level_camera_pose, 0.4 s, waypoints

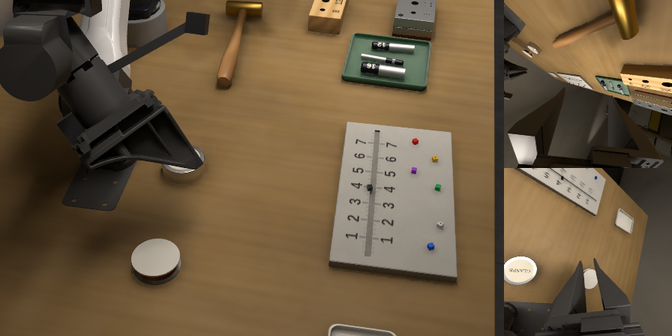R -72 514 576, 54 77 -35, 26 -55 -80, 20. L 21 501 1018, 25 64 -73, 78 31 54, 75. Camera 624, -1 68 73, 100 1 0
R482629394554577465526445420020 L505625504525564427578531554075

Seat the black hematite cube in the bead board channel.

R497629399553582478564444447020
